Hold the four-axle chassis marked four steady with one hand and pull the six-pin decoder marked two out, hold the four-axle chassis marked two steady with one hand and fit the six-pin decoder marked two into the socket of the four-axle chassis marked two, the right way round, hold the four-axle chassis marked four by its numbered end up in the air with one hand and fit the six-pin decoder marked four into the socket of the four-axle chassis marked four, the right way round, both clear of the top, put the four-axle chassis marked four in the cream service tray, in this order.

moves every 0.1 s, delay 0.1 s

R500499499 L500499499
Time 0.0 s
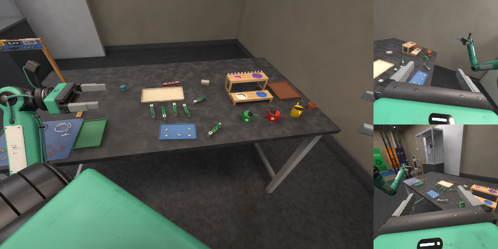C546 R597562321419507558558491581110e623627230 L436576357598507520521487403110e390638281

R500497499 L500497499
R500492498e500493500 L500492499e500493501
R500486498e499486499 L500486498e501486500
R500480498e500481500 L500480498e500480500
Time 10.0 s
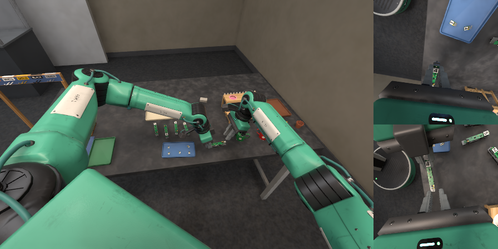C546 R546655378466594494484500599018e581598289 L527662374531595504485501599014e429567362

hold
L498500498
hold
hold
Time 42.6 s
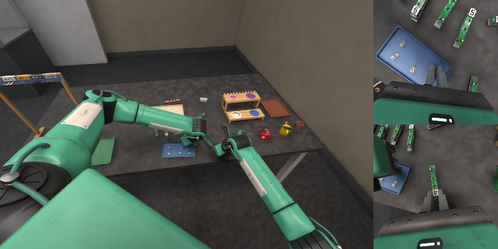C546 R534677379471581550587500549013e581633262 L502678385483594530586500550008e427590357

hold
R500487498 L500485499
R500475498500499500500 L499471499500502500500
R500467497499491499500 L497465499497511500500
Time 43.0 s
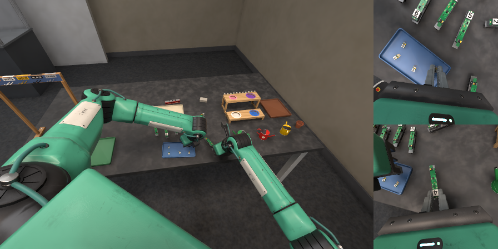C546 R534671378471582550587500550013e582632263 L502672385483594530587500549008e425587357

R498465496497482497500 L495466498493520501500
R496468495497475497500 L495469498491527501500
R495474495497471499500e504477520 L495475498491532501500
R494481495498470500500 L496480498492534500500
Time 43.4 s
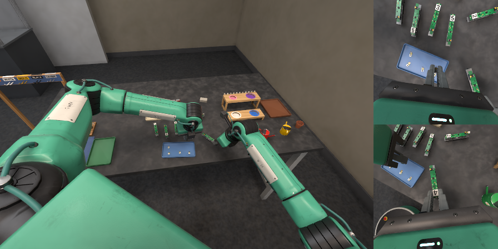C546 R533659377460585535565500576013e587623270 L499660385492597523599505512008e416578357

R492485495500471501500 L496483497493534499500
R492490495501474503500 L496486498494534498500
R491495496501478504500 L497488497495534498500
R488500498501483503500 L498489497496535497500
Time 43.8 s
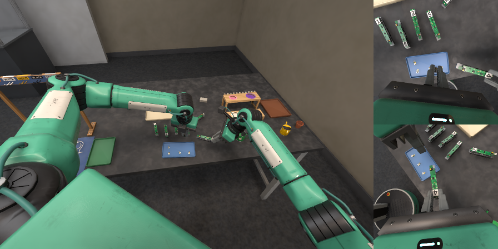C546 R529655375446583516530501596013e585616277 L498654384504599515592502461008e409574355

R487504498501488502500 L498490497497535497500
R491503499501494501500 L498492497498534496500e489493496
L500493496499534495500e492494497
L501493497500534494500e491496496
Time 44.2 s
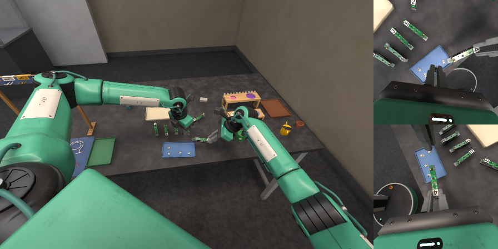C546 R526656375444582510519500598013e582614279 L497650383517598505554495416008e403571353

L502494497501535494500
R500499498 L502497496502534493500
L503499495503533492500
L506499495504530492500
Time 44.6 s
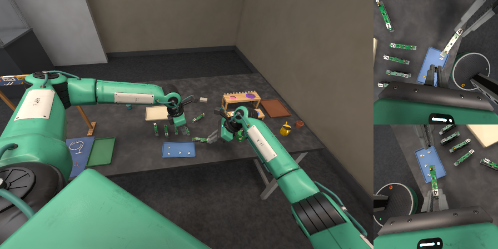C546 R526657375444582511519500598013e582614279 L498649382529596497505496400008e400571351

L509501495504525493500
L515506495503518495500
L518509495502511497500
L512506496
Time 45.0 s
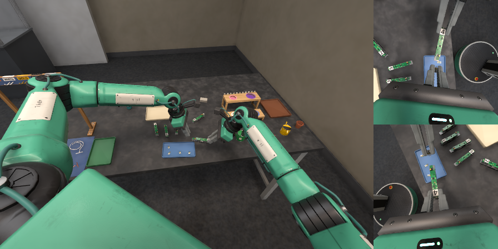C546 R526657375444582511519500598013e582614279 L504652380533594493482499402008e402574352

L504501498
L500498498500500500500
L500498498
L501499499
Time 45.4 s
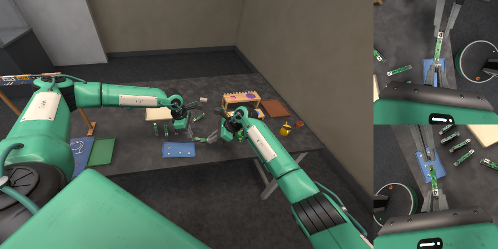C546 R526656375444582511519500598013e582614279 L505652380534594493481500402008e403574352

L502501498500500499500
L503503498500501497500
L504503497499501496500
L504503497499501497500
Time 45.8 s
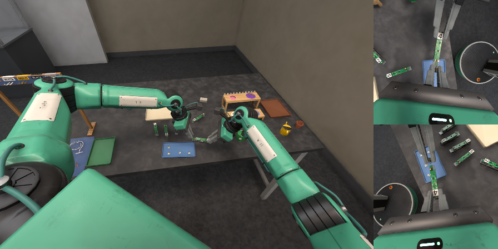C546 R525657375444582511519500598013e582614279 L506654380537593492480499402008e403575352

L504502497
L503500498
hold
hold
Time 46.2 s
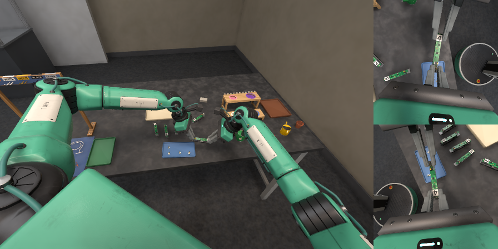C546 R525657375444582511519500598013e582614279 L507655379538592492480499402008e403576352

L500499499
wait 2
L502499498
L503500498
L504500498
L505499498
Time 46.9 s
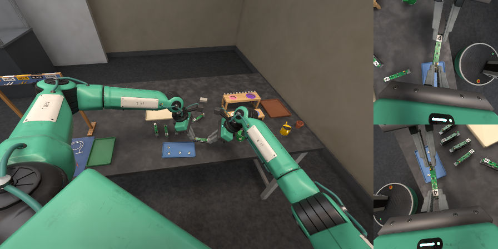C546 R526657375444582511519500598013e582614279 L507655379538592492480499402008e404576352

L506499497
L506499497
L507498497
L508498497
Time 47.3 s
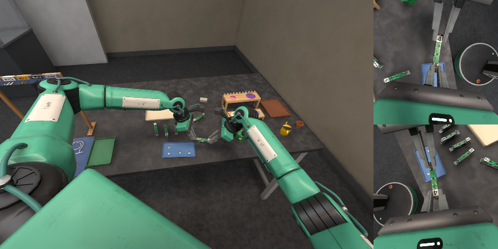C546 R526657375444582510519500598013e582614279 L508655379537593492480499402008e405576353

hold
hold
hold
hold
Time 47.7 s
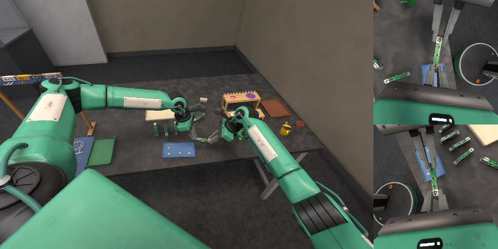C546 R526657375444582511519500598013e582614279 L509655379537593492480499402008e406576353

L504499497500500497500
L505499497500500496500
L505498497499500495500
L505498497499500495500
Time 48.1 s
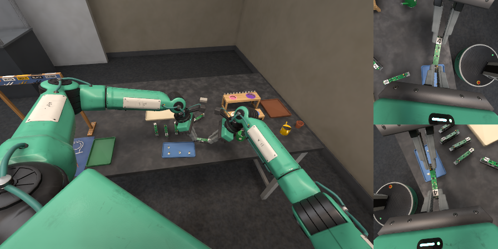C546 R527657375445583510519500598013e583614279 L510655379539592492480499402008e405577353

L505499497500500496500
L506499497
Le504500502
hold
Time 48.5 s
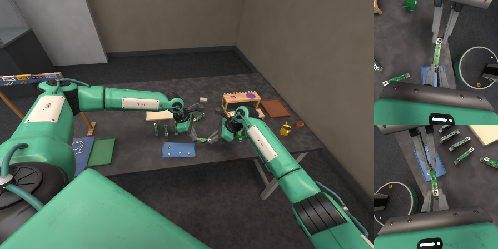C546 R527657375445583510519500598013e583614279 L510655379542590491481500402008e404577352

hold
L502498497
L500498498
L499499498
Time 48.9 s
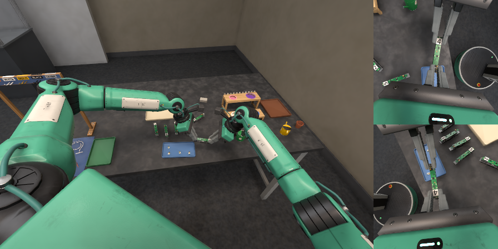C546 R526657375445583510519500598013e582614279 L510655379542590491480500402008e404577352

L499499498
hold
hold
hold
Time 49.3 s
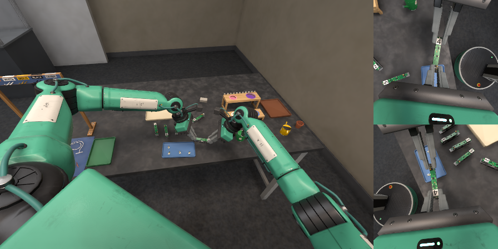C546 R526657375444582511519500598013e582614279 L509655379543590491480500402008e403577352

L500499499
hold
hold
L499500499
hold
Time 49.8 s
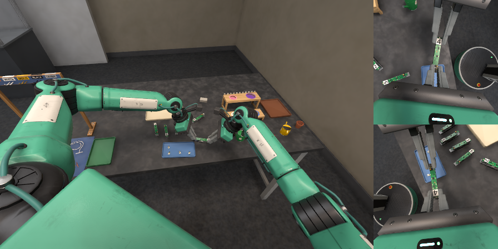C546 R525657375444582511519500598013e582614279 L509655379543590491480500402008e403577352

hold
L500499498500500500500
hold
L501499499500500500519
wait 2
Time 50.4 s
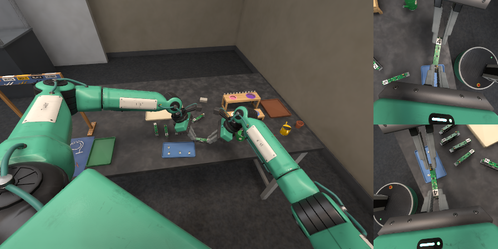C546 R525657375444582511519500598013e582614279 L509655379543590491480499402026e403577352

L500499498
hold
L503500498500500498500
L506501499500500496500
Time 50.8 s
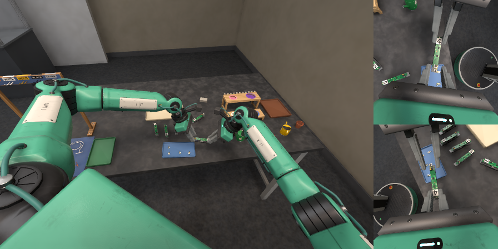C546 R525657375444582511519500598013e582614279 L509655379544589491480500402027e403577352

L507501499499499494500
L507501498499499494495
L506501498499500495500
L505500498500500497500
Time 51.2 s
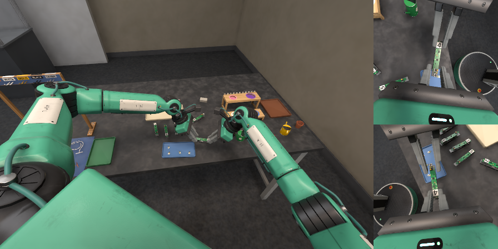C546 R526657375444582511519500598013e582614279 L512656379552585489481499402022e402579351

hold
L501499498500500499500
hold
L500499499500500500478
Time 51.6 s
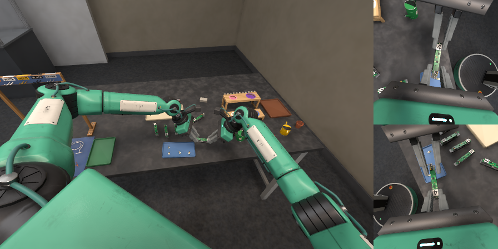C546 R525657375444582511519500598013e582614279 L512656379553584490481500402022e402580351

hold
hold
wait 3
R500499498500500500512
hold
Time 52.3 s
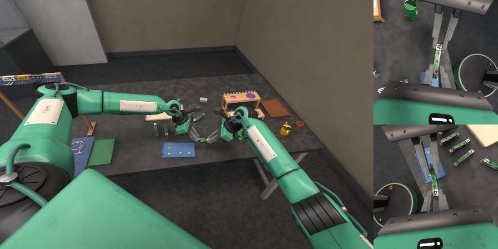C546 R526657375444582511519500598013e582614279 L512656379553584489481500402014e402580351

hold
hold
R501498499
R501497499
R502493498
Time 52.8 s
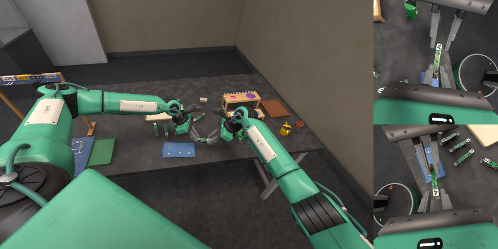C546 R526656375444582511519500598025e582614279 L512657379553584490481500402014e402580351

R504488498
R509483497 L495497502500498500500
R516479495 L486494509500495501500
R521477494 L477493520500491502500
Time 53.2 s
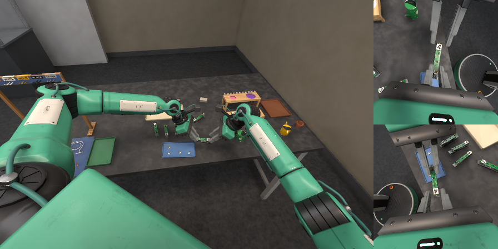C546 R528651375444582511519500598025e586613279 L511656380553584491483500401014e400579350

R522476494e513495498 L470494531500486504500
R518481495 L465495540500481504500
R508491497 L462497547500478503500e492491497
L461499552501477503500
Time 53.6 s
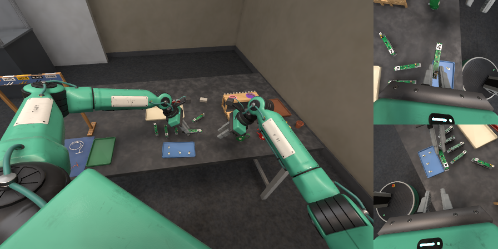C546 R537642373444582511519500598025e591611278 L495654399549587504511499401014e395575348

L461501553501476502500
L463503553501476501500
L464505553502477500500
L465509553503477499500
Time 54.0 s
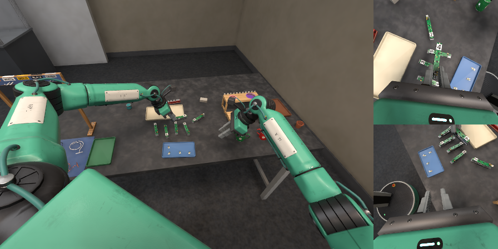C546 R537643373444582511519500598025e591611278 L478656423543588522545500411014e395575347

L465514551503478498500
L468518546503481498500
L475521538503484497500
L482525527502489498500
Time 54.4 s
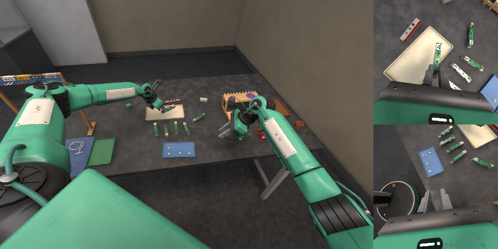C546 R537643373444582511519500598025e591611277 L464664443538585536569500428014e400580349

L490527515
L496520506e518514505
L499509501
hold
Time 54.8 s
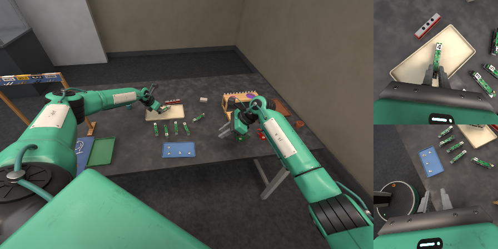C546 R537643373444582511519500598025e591611277 L461673448537585538572500431014e405586350

hold
hold
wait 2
L502498498
hold
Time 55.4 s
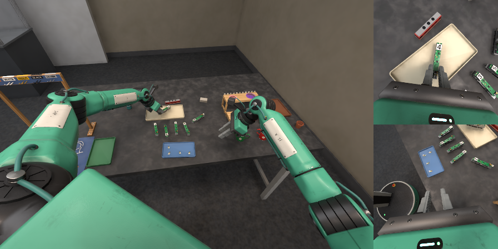C546 R537643373444582511519500598025e591611277 L461673448537585538572500431014e406586350

L501497498
L501497498
hold
hold
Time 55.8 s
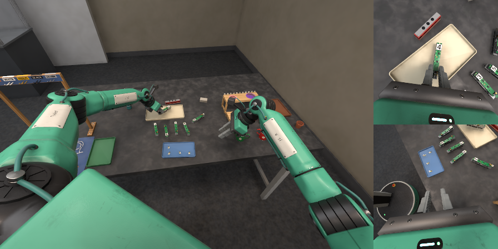C546 R537643373444582511519500598025e591611277 L461673448537585538572500431014e406586351

L500500498
L500503498
L500504498
L501504498
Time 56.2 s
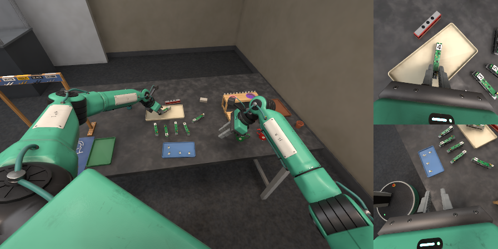C546 R537643373444582511519500598025e591611277 L461675448537585538572500430014e406587351

L501504498
L500504499
L500498498
hold
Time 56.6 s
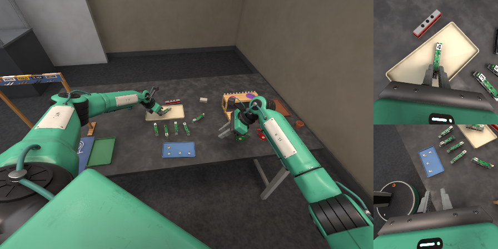C546 R537643373444582511519500598025e591612278 L461675448537585538572500430014e407587351

hold
hold
hold
hold
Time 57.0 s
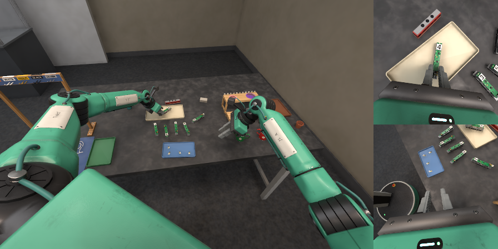C546 R537643373444582511519500598025e591611277 L461675448537585538572500430014e407587351

hold
hold
hold
L500498498500500500512
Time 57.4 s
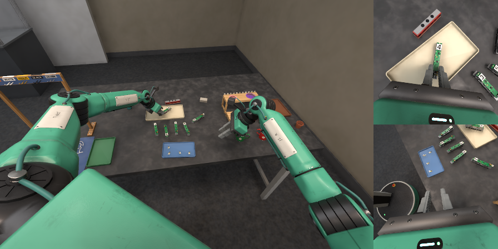C546 R537643373444582511519500598025e591611277 L461675448537585538572500430014e407587351

hold
L500498499
hold
hold
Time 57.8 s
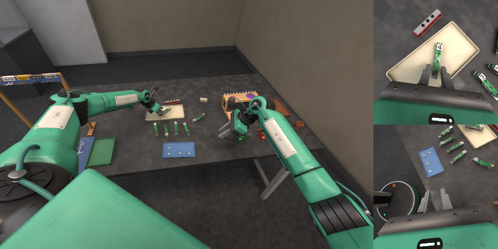C546 R537643373444582511519500598025e591611277 L461675448537585538572500430026e407587351

hold
L500496498
L499492497
L499488496500500500505
L498481495
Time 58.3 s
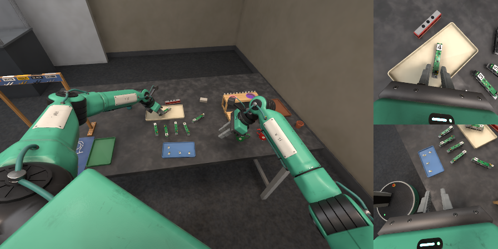C546 R537643373444582511519500598025e591611277 L461673448537585538572500430027e405586350

L496473494500500500508
L495466493
L494463492500500500505
L494464493
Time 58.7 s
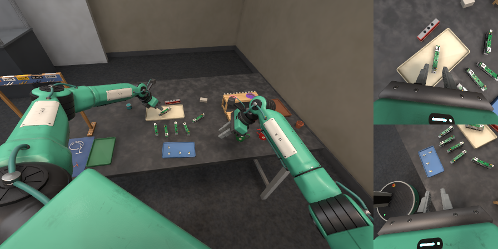C546 R537643373444582511519500598025e591611277 L459660445537585538572500431040e397578348

L495468494
L497479495
L500491497
hold
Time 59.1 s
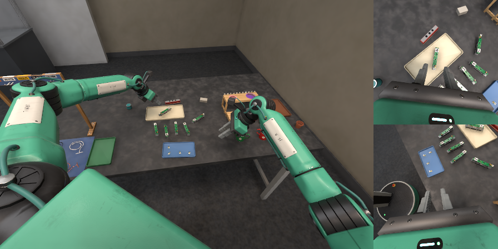C546 R537643373444582511519500598025e591611278 L457651444537585538572500431040e393574346

hold
hold
hold
L500498498
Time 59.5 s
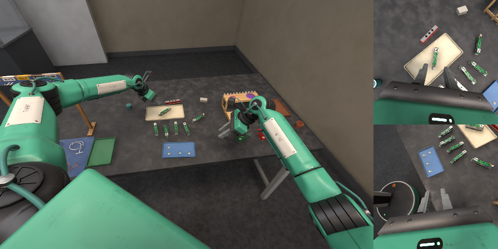C546 R537643373444582511519500598025e591611277 L457651444537585538572500431040e393574346

hold
L500498498
hold
hold
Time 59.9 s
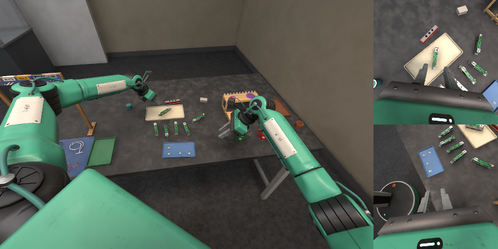C546 R537643373444582511519500598025e591611277 L457651444537585538572500431040e393574346

done
